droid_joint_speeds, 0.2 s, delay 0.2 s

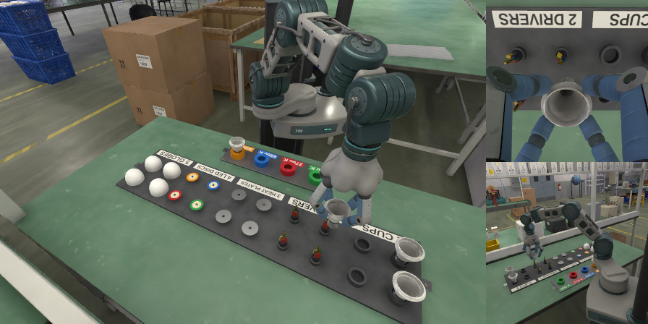R joints 56 -67 35 73 1 72 -2, 609 -45 144, 1 0 -100, 97 23 1, 50, tips 0 -36 157, 35 0 157, 0 34 157, -35 0 157. Torso joints 537. Base. Camera 926 -264 575, -75 3 -66, 7 100 -3

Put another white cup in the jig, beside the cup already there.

[0.52, -0.46, -0.54, 0.82, 0.00, -0.28, -0.05, 0.78, 0.000, 0.000, 0.000, 0.000, 0.000, 0.000, 0.000, 0.000, 0.000, 0.000, 0.000, 0.000, 0.000, 0.000, 0.000, 0.00]
